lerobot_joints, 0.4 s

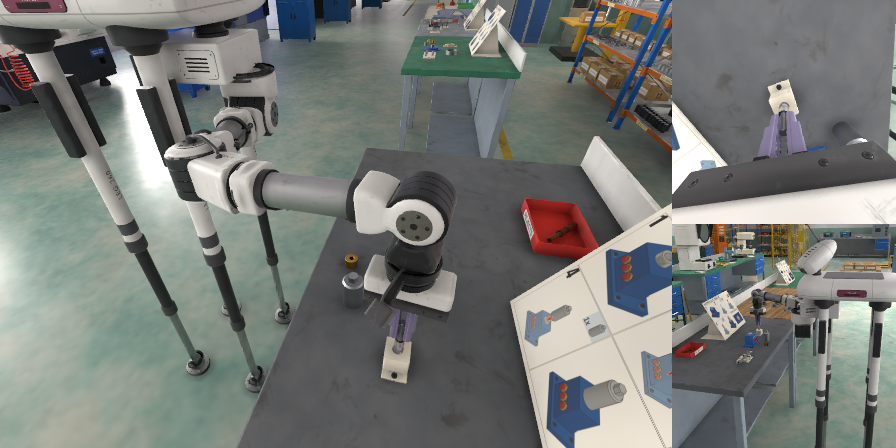R joints 84 95 -85 72 -86 96 -93, 655 -459 85, 0 0 -100, -99 14 0, 9. Torso joints 599. Base. Camera 636 -769 520, -19 77 -61, 97 22 -3
{"j1.pos": 84.0, "j2.pos": 95.5, "j3.pos": -85.2, "j4.pos": 72.0, "j5.pos": -86.3, "j6.pos": 96.4, "j7.pos": -93.2, "grip.pos": 8, "t1.pos": 599.1, "forward.pos": 0.0, "left.pos": 0.0, "turn_left.pos": 0.0}

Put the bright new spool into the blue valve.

{"j1.pos": 83.0, "j2.pos": 99.6, "j3.pos": -82.6, "j4.pos": 69.1, "j5.pos": -83.6, "j6.pos": 100.5, "j7.pos": -98.0, "grip.pos": 0, "t1.pos": 599.2, "forward.pos": 0.0, "left.pos": -0.1, "turn_left.pos": 0.0}
